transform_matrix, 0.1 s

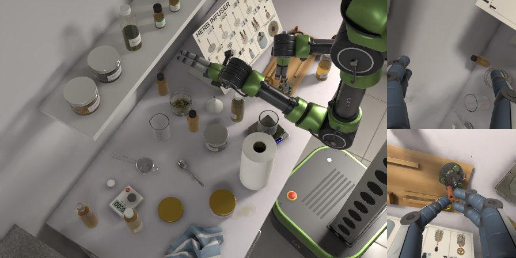R 406 30 107, -8 4 -100, -56 83 8, 3, tips 0 -11 145, 12 12 146, -12 8 145. L 550 335 305, 92 14 -36, -27 -43 -86, 126, tips 0 75 145, 12 -74 147, -12 -74 147. Base. Camera -200 951 1588, 39 -30 -87, -68 -74 -5
right matrix: -0.827 -0.557 -0.078 0.406 -0.561 0.827 0.041 0.030 0.041 0.078 -0.996 0.107; gripper: 0.003; thumb: 0.000 -0.011 0.145; index: 0.012 0.012 0.146; middle: -0.012 0.008 0.145
left matrix: 0.276 -0.266 0.924 0.550 -0.890 -0.434 0.141 0.335 0.364 -0.861 -0.357 0.305; gripper: 0.126; thumb: 0.000 0.075 0.145; index: 0.012 -0.074 0.147; middle: -0.012 -0.074 0.147
base: 0.000 0.000 0.000

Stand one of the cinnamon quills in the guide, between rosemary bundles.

right matrix: -0.827 -0.556 -0.088 0.406 -0.561 0.827 0.042 0.030 0.049 0.084 -0.995 0.104; gripper: 0.000; thumb: 0.000 -0.009 0.145; index: 0.012 0.009 0.146; middle: -0.012 0.009 0.145
left matrix: 0.276 -0.266 0.924 0.550 -0.890 -0.434 0.141 0.335 0.364 -0.861 -0.356 0.305
